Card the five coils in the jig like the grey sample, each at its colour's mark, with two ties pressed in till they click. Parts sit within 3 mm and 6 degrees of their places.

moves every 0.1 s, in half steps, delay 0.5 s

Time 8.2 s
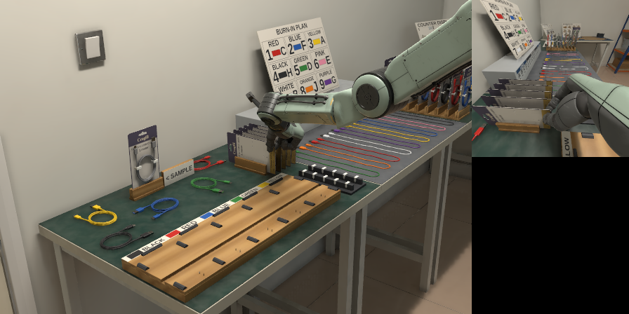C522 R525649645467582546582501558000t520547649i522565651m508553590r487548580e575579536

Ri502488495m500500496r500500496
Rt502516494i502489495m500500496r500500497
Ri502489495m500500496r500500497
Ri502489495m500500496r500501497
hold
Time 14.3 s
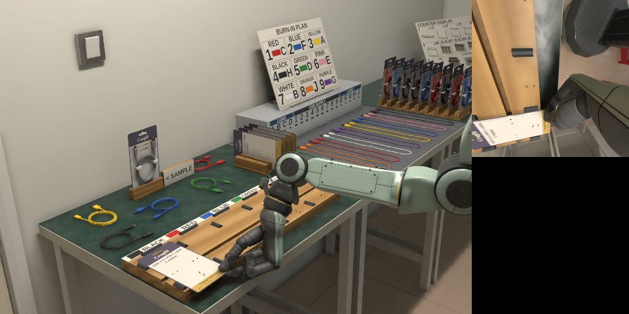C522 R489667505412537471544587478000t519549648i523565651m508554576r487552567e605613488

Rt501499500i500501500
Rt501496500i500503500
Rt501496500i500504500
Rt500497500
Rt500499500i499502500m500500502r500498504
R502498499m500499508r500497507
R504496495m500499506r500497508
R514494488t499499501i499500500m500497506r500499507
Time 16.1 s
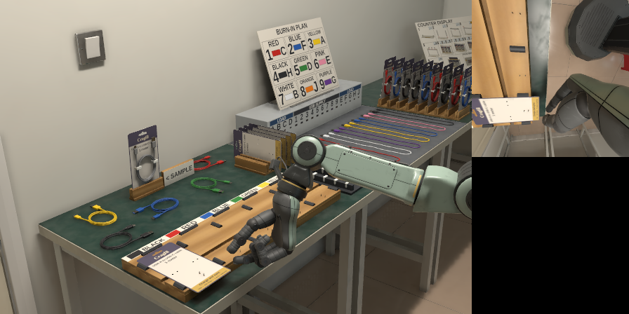C522 R496650503412534468539592491000t519542649i521570650m508551588r487548579e613614485

R531492603530510493500
R531490603529510492500
R532488601529510492500
R532490601529510490500
R530490602529508487500
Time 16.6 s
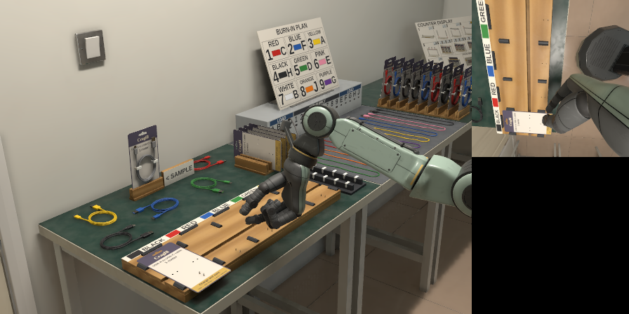C522 R505643532412544483542589516000t520542649i521570650m508553590r487548579e613614487

R530490602528508485500
R530490602528508484500
R530490602528506484500
R531490603528506484500
R532492601528508484500
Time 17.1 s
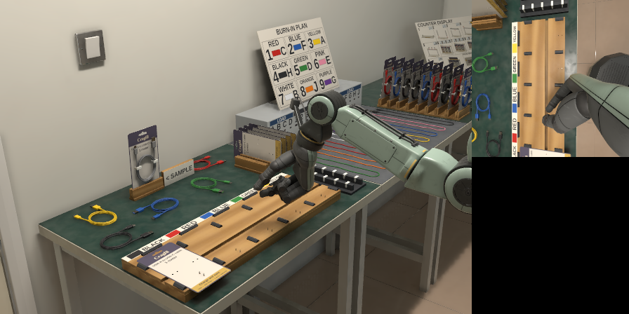C522 R514640561416555503552578536000t520542649i521570650m508553590r487548579e611613491

R532490601527508482500
R530490602526506480500
R530490602525504478500
R531490603522504477500
R530490602521504476500
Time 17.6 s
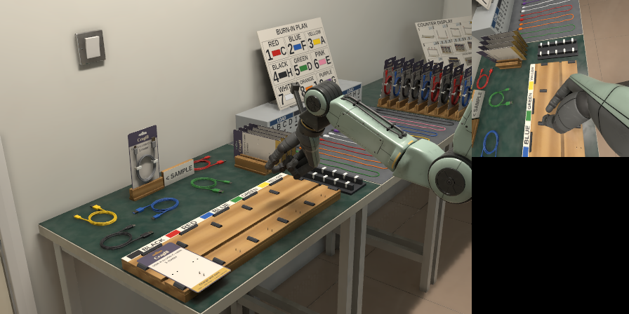C522 R523638589426564522565558550000t520542649i521570650m508553590r487548579e606611499

R530490602523506475500
R530490602523506475500
R524498598521504476500
R510512594519502479500
R500524583515502486500
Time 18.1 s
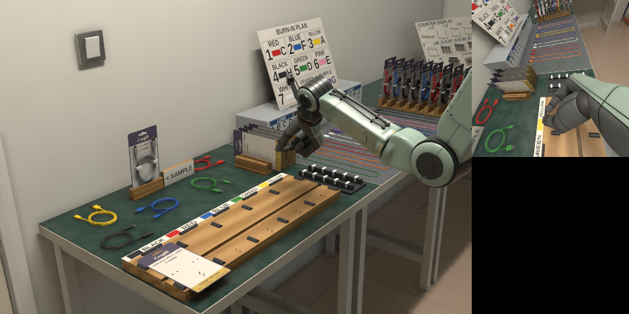C522 R532636618441572538575532558000t520542649i521570650m508553590r487548579e599606510

R487532558509502491500
R482532534
R487518514502502499500
R496504502
hold
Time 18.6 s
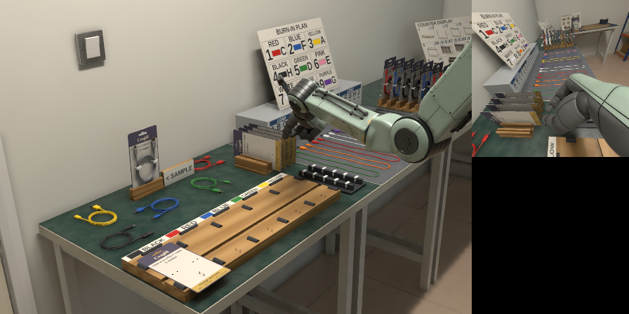C522 R537638642455574550580509559000t520542649i521570650m508553590r487548579e592597524

hold
R494512510498500501500
R489522517496500502500
R489522517
R489518513
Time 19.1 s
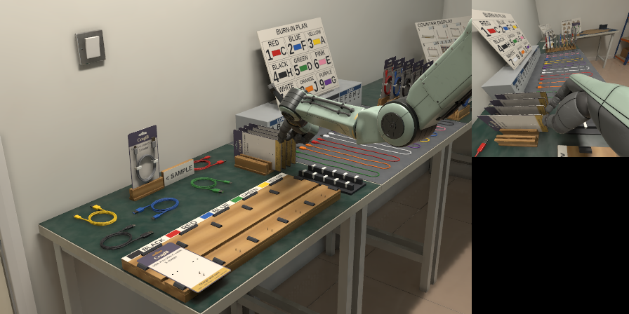C522 R534642646457574552581506558000t520542649i521570650m508553590r487548579e588593529

R490516507
R490512507
R494508505
hold
hold
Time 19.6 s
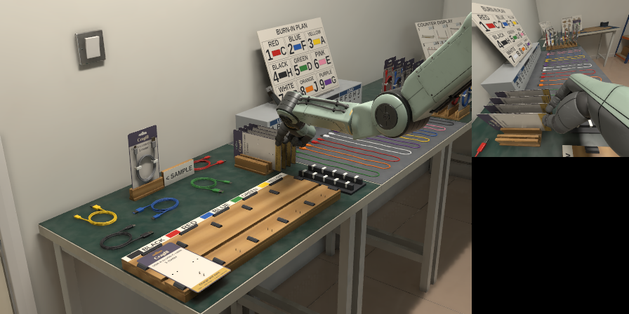C522 R532647650456574551581508558000t520542649i521570650m508553590r487548579e585588533

hold
Rt500501500i500498500
Rt500505500i501495500
Ri501494500
Rt500504500i501494500
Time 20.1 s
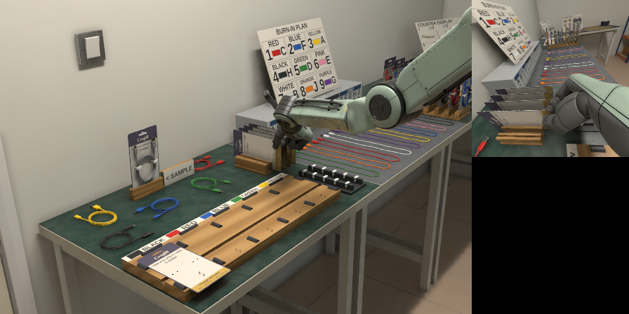C522 R530649651456574551581508558000t520542649i521569650m508553590r487548579e583585536

Rt500504500
Rt500501500i500496499
Rt501507497i501492497m500500498r500500498
Rt501513495i502487495m500499496r500500496
Rt502516494i503486494
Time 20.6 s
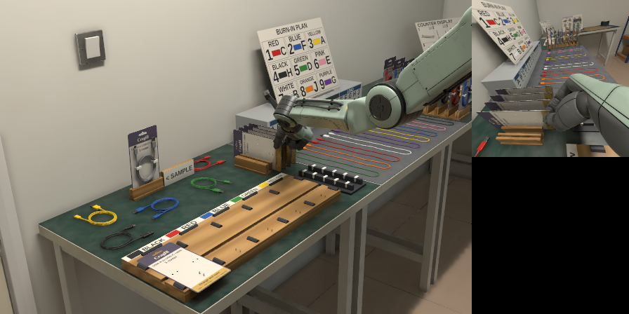C522 R530649651456574551581508558000t520547649i522564651m508553590r487548579e583585536

Rm500500496r500500496
Rm500500496r500500497
Rt501514495m500500496r500500497
Rm500500496r500501497
R500494500
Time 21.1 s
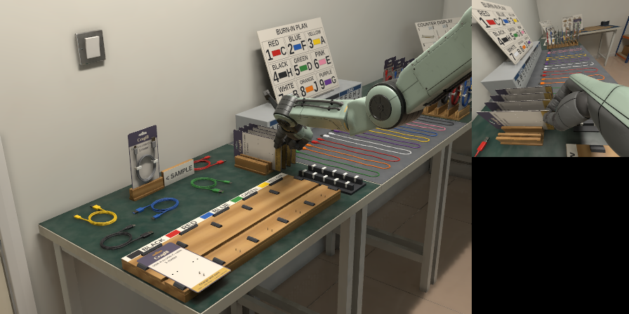C522 R530649651456574551581508558000t520548648i523562650m508552586r487548576e583585536

R500470500m500500496r500501497
R499444498499500503500
R499432494m500501497r500501497
R498432483496500505500
R494458454489500514500
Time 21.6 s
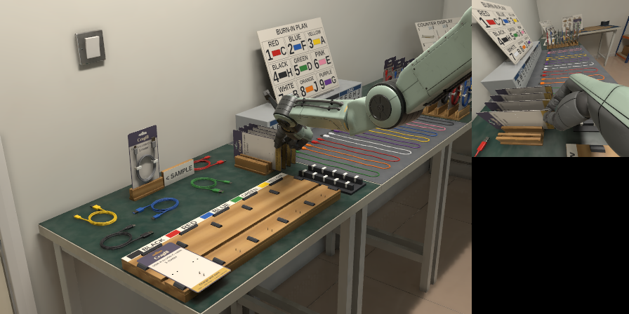C522 R530649651456574551581508558000t520548648i524562650m508552580r487549571e583585535

R488488425482500523500t502514495m500501499r499501499
R487508410480500526500
R486512404479500529500
R487516401477500530500
R487518401474498529500
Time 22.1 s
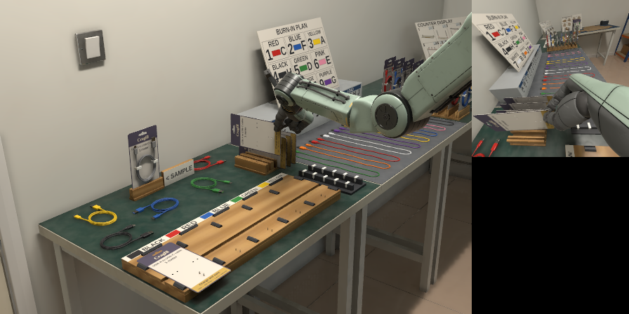C522 R529633643450573546580518557000t520548648i524562650m508553576r487550568e587591530

R485518402474498529500
R485518402474498529500
R485518402472498528500
R485518402471498526500
R485518400473496525500
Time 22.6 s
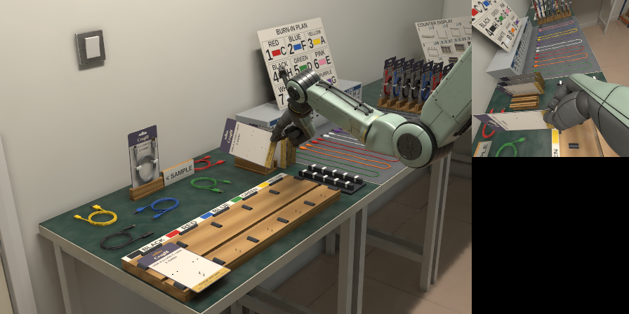C522 R525635618433566533572547551000t520548648i524562650m508554576r486551567e596603516

R485518400473496525500
R485518400470496525500
R485518400470496525500
R485520402470496525500
R485520400470496525500
